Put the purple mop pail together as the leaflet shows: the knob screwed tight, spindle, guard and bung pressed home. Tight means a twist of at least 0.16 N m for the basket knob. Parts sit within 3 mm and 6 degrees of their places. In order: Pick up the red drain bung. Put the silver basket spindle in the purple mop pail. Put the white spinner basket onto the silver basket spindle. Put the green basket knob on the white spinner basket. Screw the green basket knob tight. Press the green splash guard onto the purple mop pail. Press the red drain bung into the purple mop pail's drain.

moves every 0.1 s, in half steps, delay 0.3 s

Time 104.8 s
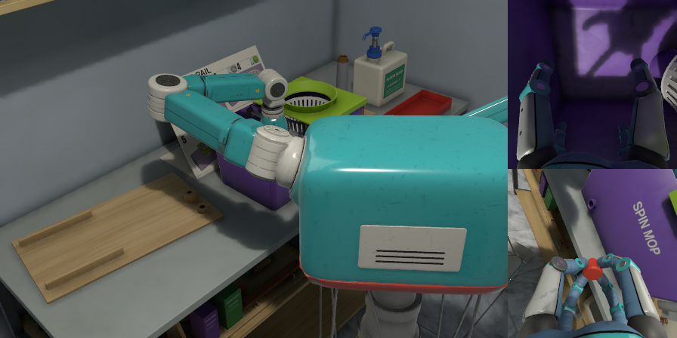C534 R573718567422558523525495597021t500483622i518500622m500517622r483500622e680657549 L507712582500600500498500600126t500573623i573500623m500427623r427500623e444647547

R468524486484524524500t502528480i460495465m510466474r529493480e480638439 L508530492
R468522486484526524500t502527481i460495465m510466474r529493480e470632430
R465520485486526523500t502527481i460495465m510466474r529493480e458628418 L501500497
R464518483486524523500t502528481i460495465m510466474r529493480e451616412
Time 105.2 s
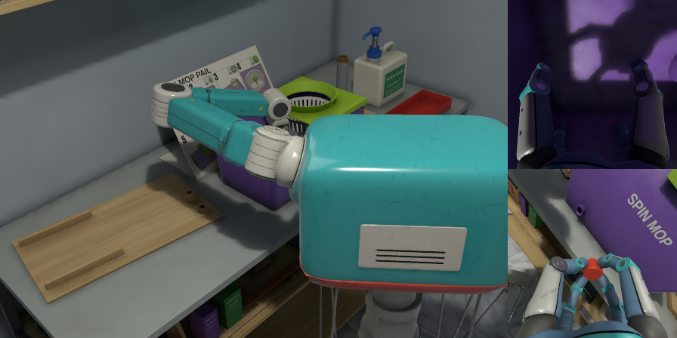C534 R565725565417545534544513589021t500483622i518500622m500517622r483500622e681688541 L509727580500600500499500600126t500573623i573500623m500427623r427500623e446653549

R464516483486524523500t502528480i460495465m510466474r529493480e443602407
R464516483486526523500t502527481i460495465m510466474r529493480e434594398
R463512481486526523500t502527481i460495465m510466474r529493480e426580394
R463512481486526523500t502528481i460495465m510466474r529493480e423564396
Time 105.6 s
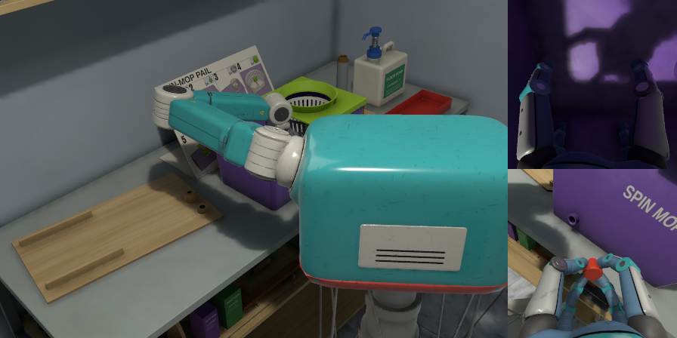C534 R559729563418536543554529579021t500483622i518500622m500517622r483500622e673715525 L510729579500600500499500600126t500573623i573500623m500427623r427500623e446654550

R463510481486524523500t502528481i460495466m510466474r529493481e414554387
R463508481486524523500t502527481i460495465m510466474r529493480e408540381
R461506480488524523500t502527481i460495465m510466474r529493480e404524389
R452504475487524521500t502528481i460495465m510466474r529493480e393508387
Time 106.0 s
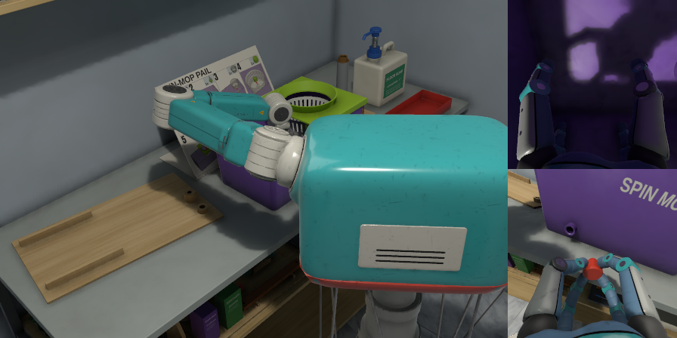C534 R550732559422527557562550561021t500483622i518500622m500517622r483500622e658732503 L510729579500600500499500600126t500573623i573500623m500427623r427500623e446654550

R450502474488520518500t502528481i460495466m510466474r529493481e392494396
R453498477t502527481i460495466m510466474r529493481e421486434
R464498483t502527481i460495465m510466474r529493480e457490471
R482498493500500500500t502528481i460495465m510466474r529493480e481496491
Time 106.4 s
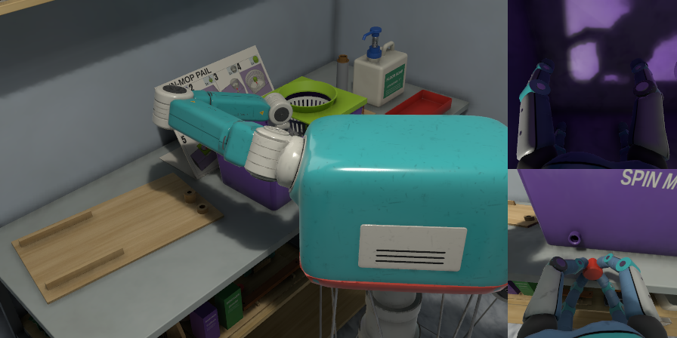C534 R543734556429521567562564546021t500483622i518500622m500517622r483500622e636738478 L510729579500600500499500600126t500573623i573500623m500427623r427500623e446654550

Rt502528480i460495465m510466474r529493480e497500499
Rt502527481i460495466m510466474r529493481
Rt502527481i460495465m510466474r529493480
Rt502528481i460495465m510466474r529493480
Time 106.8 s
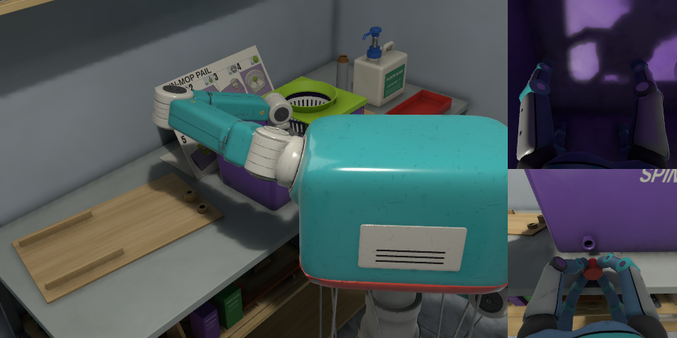C534 R534734552432520571561569539021t500483622i518500622m500517622r483500622e625736468 L510729579500600500499500600126t500573623i573500623m500427623r427500623e446654550

R499498498t502528481i460495466m510466474r529493481
Rt502527481i460495466m510466474r529493481
Rt502527481i460495465m510466474r529493480
Rt502528481i460495465m510466474r529493480e505502507
Rt502528481i460495466m510466474r529493481e518504523
Rt502527481i460495466m510466474r529493481e527506536
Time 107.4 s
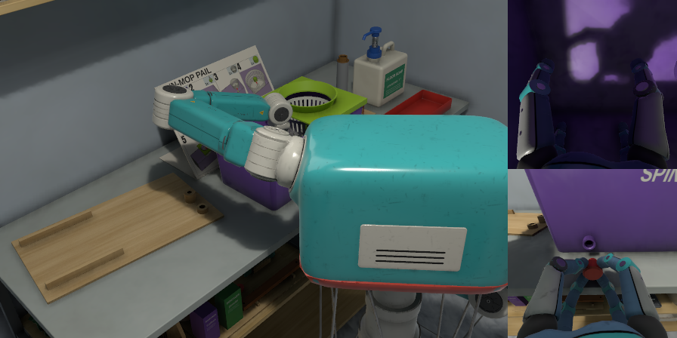C534 R534734552432520571561569539021t500483622i518500622m500517622r483500622e625736469 L510729579500600500499500600126t500573623i573500623m500427623r427500623e446654550

Rt502527481i460495465m510466474r529493480e530506546
Rt502528481i460495465m510466474r529493480e532506549
R498496501t502528481i460495466m510466474r529493481e527502552
R486494508t502527481i460495466m510466474r529493481e505498541 L501498497
